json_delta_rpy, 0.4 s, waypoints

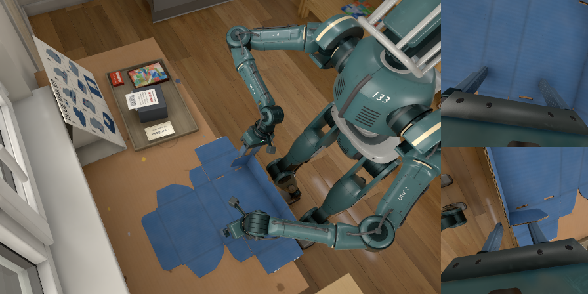R 398 -119 47, 33 1 -94, 94 0 33, 50. L 553 88 18, 0 -38 -93, -100 0 0, 109. Base. Camera 865 383 1156, -30 -44 -85, -88 48 6

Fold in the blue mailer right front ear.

{"right": {"position": {"x": 0.6, "y": 47.0, "z": -1.1}, "rotation": {"roll": -0.1, "pitch": 4.8, "yaw": 0.2}, "grip": 0.18}, "left": {"position": {"x": -2.8, "y": -0.4, "z": -10.9}, "rotation": {"roll": 0.6, "pitch": -0.1, "yaw": -0.2}, "grip": 1.00}, "base": {"forward": -0.2, "left": -0.1, "turn_left": 0.0}}
